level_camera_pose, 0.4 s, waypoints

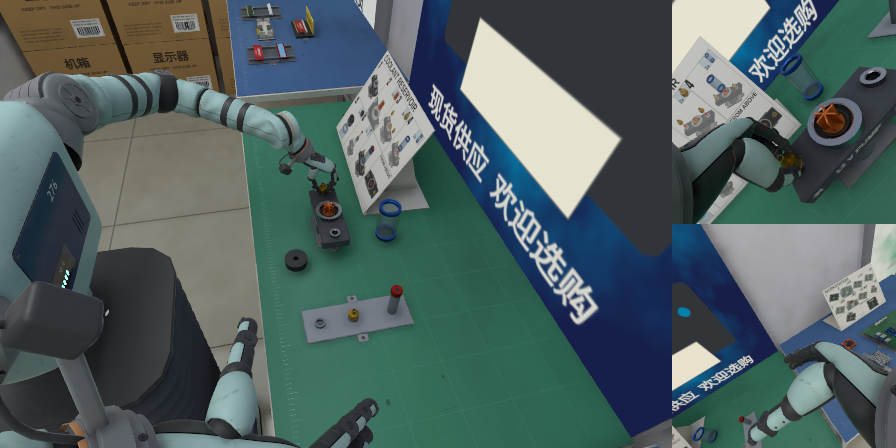R -14 272 109, 27 48 83, 82 33 -46, 81, tips 13 -10 103, 18 89 104, 3 90 105. L -15 715 780, -1 100 0, -99 -1 -15, 14, tips 14 -26 104, 20 -53 105, 4 -51 105. Base. Camera 801, 2 74 67, 100 -3 0
R497568277527548583582533454081t500500500i500500500m500500500 L496679445499600500401499485014t500500500i500500500m500500500 B500500500

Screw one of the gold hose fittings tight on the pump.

L496679446499600501422499563000t499484495i499510497m501509497
